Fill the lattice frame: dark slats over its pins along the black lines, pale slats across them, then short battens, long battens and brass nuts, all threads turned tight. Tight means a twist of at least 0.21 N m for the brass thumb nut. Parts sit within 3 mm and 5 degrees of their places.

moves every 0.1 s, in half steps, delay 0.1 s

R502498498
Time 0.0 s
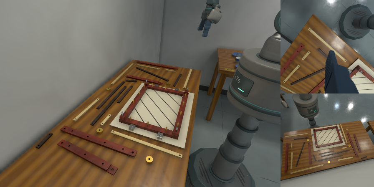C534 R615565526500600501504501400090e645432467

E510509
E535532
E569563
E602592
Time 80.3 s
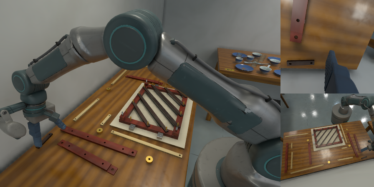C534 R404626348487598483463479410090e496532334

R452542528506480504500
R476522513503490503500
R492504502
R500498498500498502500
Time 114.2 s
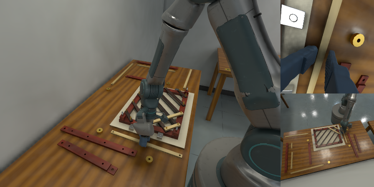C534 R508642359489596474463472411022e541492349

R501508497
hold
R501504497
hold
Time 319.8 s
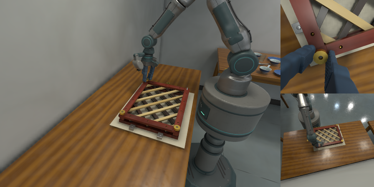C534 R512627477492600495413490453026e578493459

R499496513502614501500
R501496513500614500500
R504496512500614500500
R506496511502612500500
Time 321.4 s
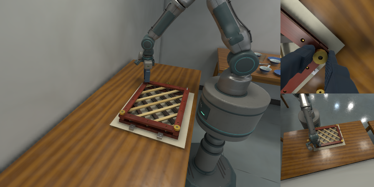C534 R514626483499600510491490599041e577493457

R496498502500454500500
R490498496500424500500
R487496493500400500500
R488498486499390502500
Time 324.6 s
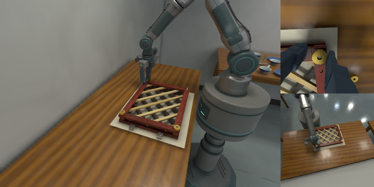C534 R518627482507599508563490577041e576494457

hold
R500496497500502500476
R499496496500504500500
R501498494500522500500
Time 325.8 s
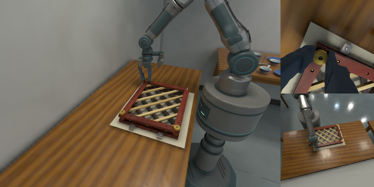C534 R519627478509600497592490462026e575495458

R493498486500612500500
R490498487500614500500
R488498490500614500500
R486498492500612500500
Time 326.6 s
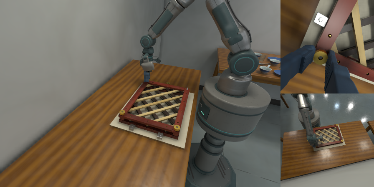C534 R514627475497599490462490408026e577494459

R486498508503612501500
R489498509501614502500
R491498511501614501500
R495498514502612501500
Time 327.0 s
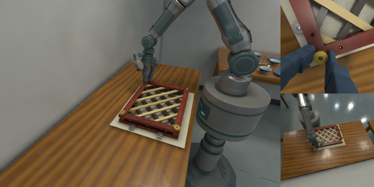C534 R512627477492600495412490453026e578493459

R496498514502612501500
R501498515502612500500
R504498514502612500500
R506498513502612500500
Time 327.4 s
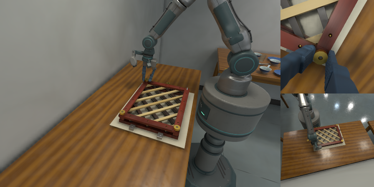C534 R512627479490600502405490529026e578493458

R509498512502612499500
R512498511502614499500
R514498509503610500500
R513498507503592500500
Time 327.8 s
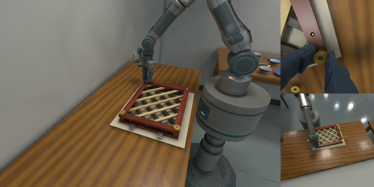C534 R513627482495600508453490588026e578493457

R509498504503568499500
R506498502502538501500
R504498501
hold
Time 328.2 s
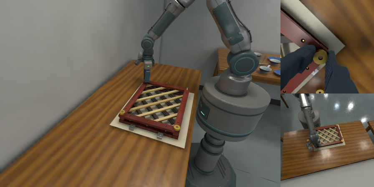C534 R514627482499599510492490599026e577493456

hold
R502498504500500500515
R501498506500496500500
R497498508500478500500
R493498505500452500500
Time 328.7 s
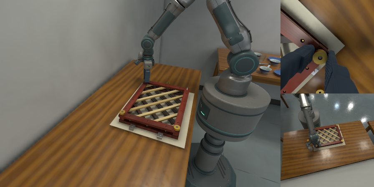C534 R514627483499600510490490599036e577493457

R490498498500422500500
R488498491501402502500
R488496486499390502500
R489496483500388500500
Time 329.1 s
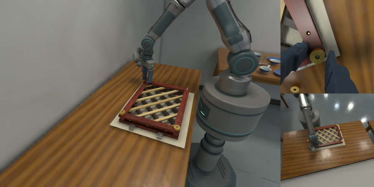C534 R512627482493599507432490572041e577493457

R491498483500386500500
R495498482498386501500
R500498480498386501500
R504498479498386500500
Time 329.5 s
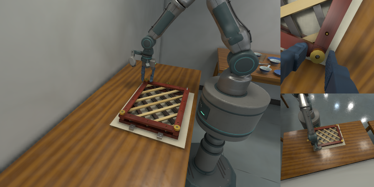C534 R510627479490600500401490503041e578493458

R506498480500386502500
R510498482500388502500
R513496484500388500500
R517496485498386499500
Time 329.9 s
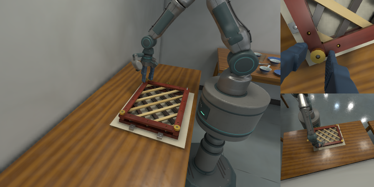C534 R512627475492600494428490432041e577493458

R517498489499386499500
R519498492498386501500
R520498496500386500500
R522496500500388500500
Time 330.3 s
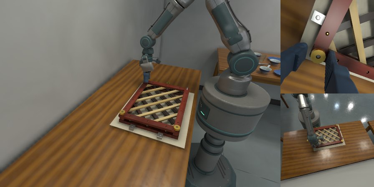C534 R515627474500600490498490401041e577494459

R520496504500388500500
R519498506500388500500
R518498510500386500500
R514498512500386500500
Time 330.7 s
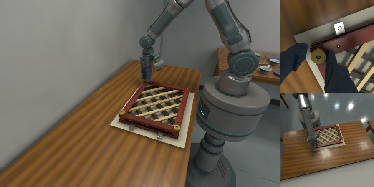C534 R518627475507600493569490428041e576494459

R511496514500386500500
R508498516500388500500
R505498517500388500500
R501498516500388500500
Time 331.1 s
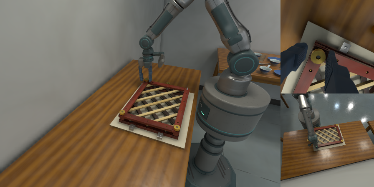C534 R520627478510599499599490488041e576495458

R496498516500388500500
R493496513500390500500
R492498510502408501500
R492498504501432503500
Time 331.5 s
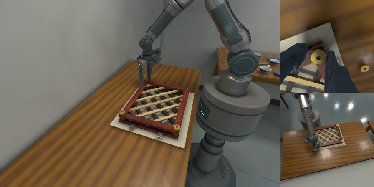C534 R519627482509599506579490560041e576495458

R496498499499464501500
hold
hold
hold
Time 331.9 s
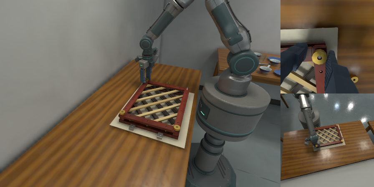C534 R517627482506600507564490576041e576494457

R500496497501500502476
R500496497503504500500
R503498495502522499500
R505498493500546500500
R508498491500576500500
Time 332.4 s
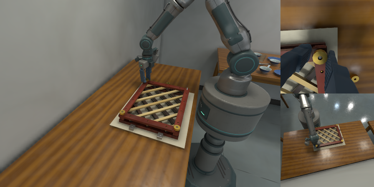C534 R517627481507599508571490570026e575495457

R508498488500598500500
R508498486500610500500
R505498485500614500500
R502498484500614500500
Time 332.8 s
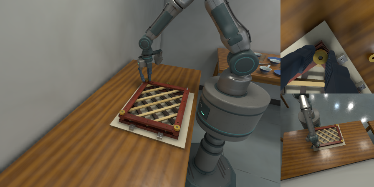C534 R519627480510599502597490520026e575495458

R499498484500612500500
R495498485500612500500
R493498486502612499500
R491498489502614499500
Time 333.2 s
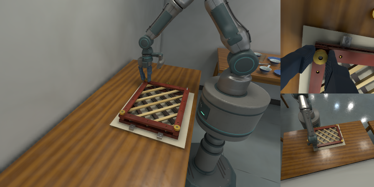C534 R518627477508600495583490445026e575495459

R489498491500614500500
R487498493500612500500
R486498496500612500500
R486498499500612500500
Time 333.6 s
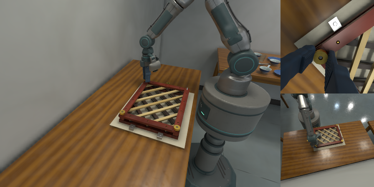C534 R516627475502599490510490401026e576495459

R486498502502612500500
R487498504502612502500
R488498507503614501500
R489498509501614502500
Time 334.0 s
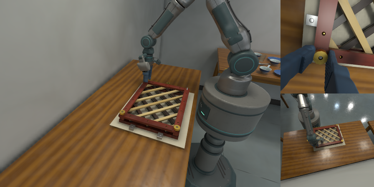C534 R513627476495600492445490417026e577494459

R491498511501612501500
R495498514502612501500
R498498514502612501500
R501498515502612500500
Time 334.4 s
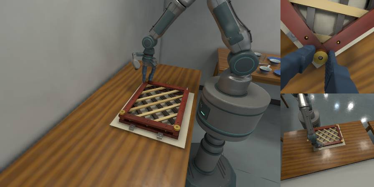C534 R512627478490600499401490490026e578493458

R504498514502612500500
R506498513502614500500
R509498512500614500500
R511498510500612500500
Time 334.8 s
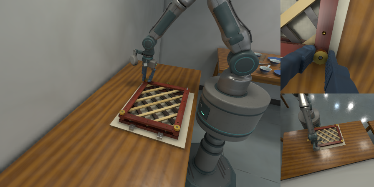C534 R512627481492600506423490563026e578493457

R513498507501608499500
R511498505503592500500
R509498504502568501500
R506498502502538501500
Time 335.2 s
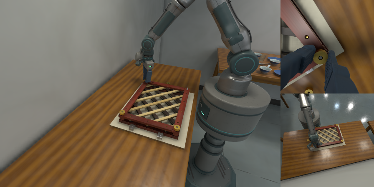C534 R514627482498600510481490598026e577493457

hold
hold
hold
R502498504500500500515
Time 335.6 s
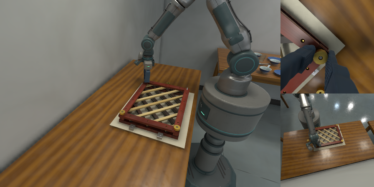C534 R515627482499600510492490599026e577494457

R501498506500496500500
R497498508502478500500
R494498503502454500500
R490496496500424500500
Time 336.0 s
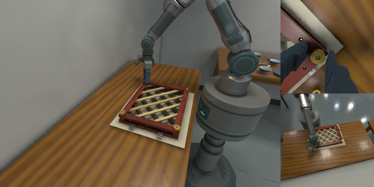C534 R514627484497599510477490597041e577494457

R488496491500400500500
R488498488499388502500
R489498483499388502500
R493498482499388501500
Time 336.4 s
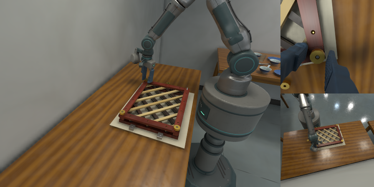C534 R511627482492599507425490565041e577493457

R497496481500386500500
R500498480500386500500
R502498481500386500500
R506498480498386500500
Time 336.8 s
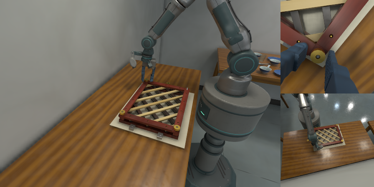C534 R510627478490600499402490483041e577493458

R510496482498386500500
R513496484497386501500
R516498487499388502500
R518498490499388501500
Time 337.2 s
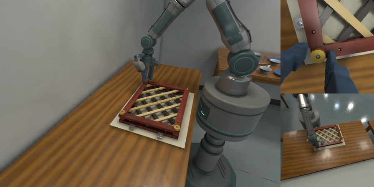C534 R512627475494599492442490419041e577494459

R521498491500386500500
R520496496500386500500
R520496498500386500500
R520498504500388500500
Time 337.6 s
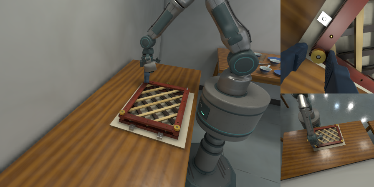C534 R515627474501599490507490401041e577494459

R519498506500390500500
R514498508500410500500
R506498509500432500500
R503498506500464500500
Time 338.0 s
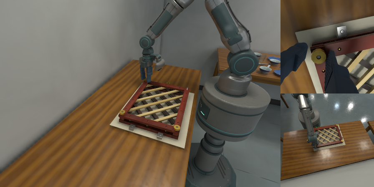C534 R518627476507600493572490432041e576495459

R501498501500486500500
hold
hold
R500496500500500500476
R500496500500504500500
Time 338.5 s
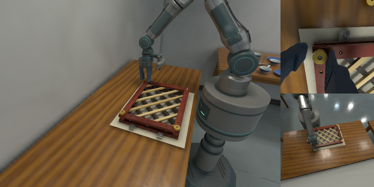C534 R518627476508599493576490436041e575495459

R498498497502522499500
R496498495502546499500
R493498492500574500500
R490498493501596501500
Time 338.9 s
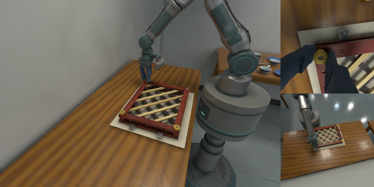C534 R518627476507599492562489422026e575495459

R487498493502606501500
R486498496502610501500
R486498498502610500500
R486498501502610500500
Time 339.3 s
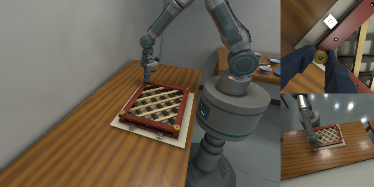C534 R515627475500599490493490401026e577494459

R486498504500608500500
R487498506501608502500
R489498509501610502500
R491498511503610500500
